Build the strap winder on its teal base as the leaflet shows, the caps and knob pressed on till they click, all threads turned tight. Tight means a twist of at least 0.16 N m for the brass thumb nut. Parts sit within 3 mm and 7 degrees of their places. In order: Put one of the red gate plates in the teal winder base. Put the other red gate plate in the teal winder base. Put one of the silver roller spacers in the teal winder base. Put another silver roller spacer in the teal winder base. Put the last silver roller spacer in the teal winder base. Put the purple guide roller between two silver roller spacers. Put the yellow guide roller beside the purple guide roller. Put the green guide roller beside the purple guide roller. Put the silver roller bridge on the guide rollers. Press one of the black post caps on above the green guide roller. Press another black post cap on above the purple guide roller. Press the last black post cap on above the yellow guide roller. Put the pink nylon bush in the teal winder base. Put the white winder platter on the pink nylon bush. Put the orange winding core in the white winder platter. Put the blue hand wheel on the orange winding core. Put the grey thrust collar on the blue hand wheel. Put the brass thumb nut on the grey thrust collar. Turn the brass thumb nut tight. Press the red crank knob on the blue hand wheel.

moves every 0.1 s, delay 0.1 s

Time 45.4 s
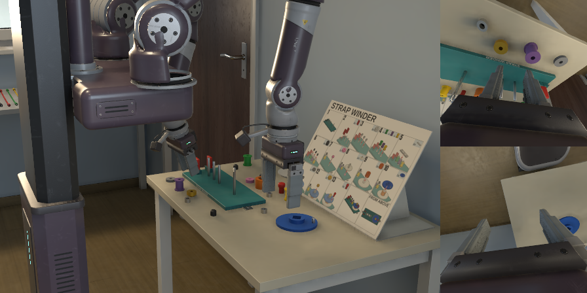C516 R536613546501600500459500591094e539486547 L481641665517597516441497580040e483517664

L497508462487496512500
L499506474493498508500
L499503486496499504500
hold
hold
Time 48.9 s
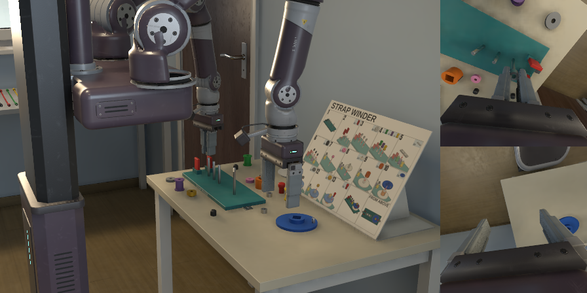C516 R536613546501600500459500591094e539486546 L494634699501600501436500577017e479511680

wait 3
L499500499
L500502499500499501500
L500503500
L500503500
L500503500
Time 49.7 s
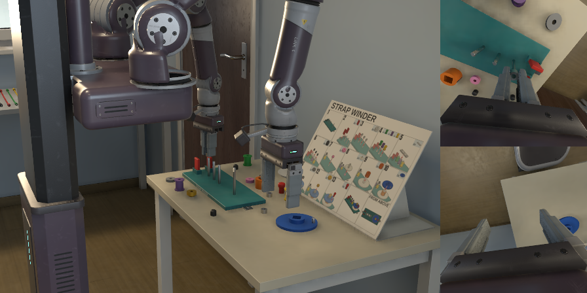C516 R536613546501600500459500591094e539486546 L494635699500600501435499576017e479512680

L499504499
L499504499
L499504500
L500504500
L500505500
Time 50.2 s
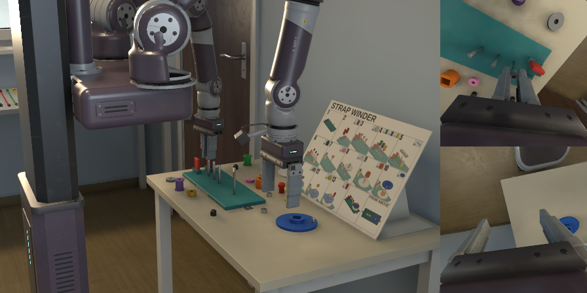C516 R536613546501600500459500591094e539486546 L494638699500600501435499576017e480515680

L499504499
hold
hold
hold
L500504500
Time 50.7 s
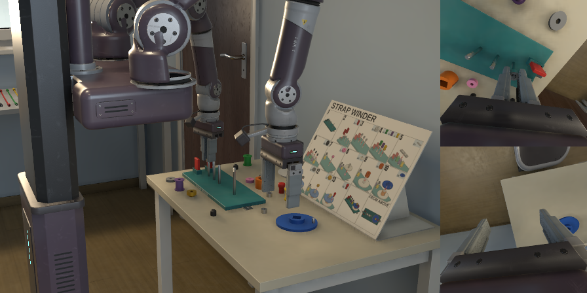C516 R536613546501600500459500591094e539486546 L494640699500600501435499576017e480517680

L500511500
L499519499
L499523499
L499520500
L500513500
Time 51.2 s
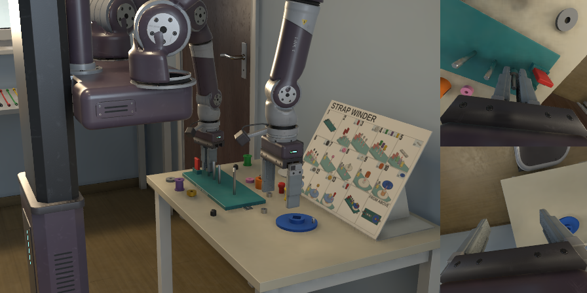C516 R536613546501600500459500591094e539486546 L494649699499600500435499576017e480525680

L500507499
L500503499500501500510
L499501500
hold
L499499499
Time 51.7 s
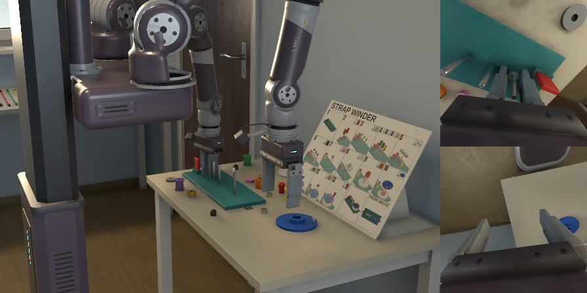C516 R536613546501600500459500591094e539486546 L494652699500600500436499577027e480529680

L499497499
L499492499
L500484499
L500471500
L501461498
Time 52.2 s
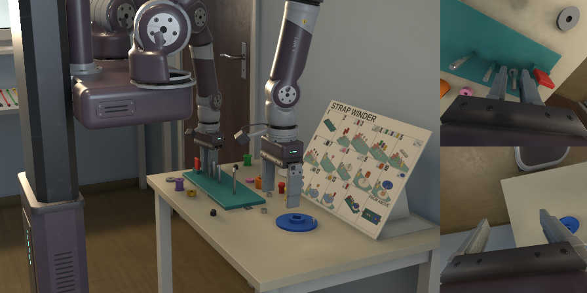C516 R536613546501600500459500591094e539486546 L494647699500600500436499577027e480526680

L511460489
L523466480500500500513
L535484471
L542502464
L545512461
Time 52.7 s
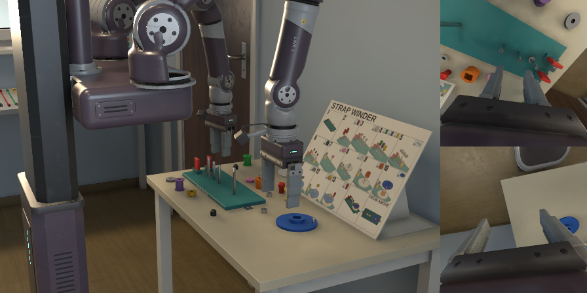C516 R536613546501600500459500591094e539486546 L506632689500600501436499577040e486510673

L545515462
L544516462
L543516462499501499500
L539514466
L533512471
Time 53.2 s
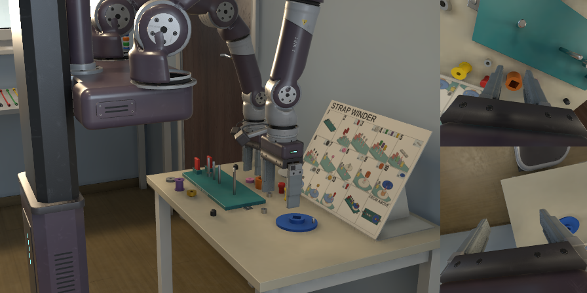C516 R536613546501600500459500591094e539486546 L530641669499600500436499577040e501520656

L523509479
L515505487
L507502493
hold
hold
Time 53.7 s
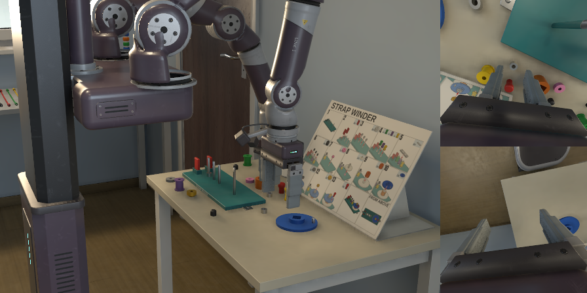C516 R536613546501600500459500591094e539486546 L540644661500600500436500577040e506528648

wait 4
L499500501
hold
L499499500
hold
hold
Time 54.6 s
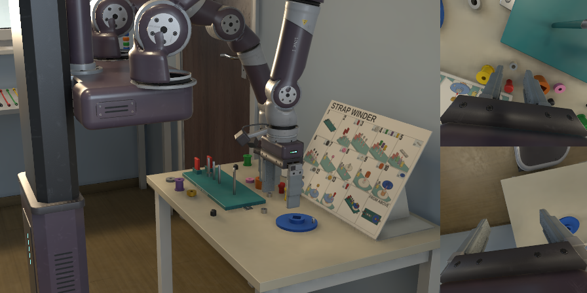C516 R536613546501600500459500591094e539486546 L540645661500600500436500577040e506528648

L499506500
L499513500
L499517500
L499519500
L499515500
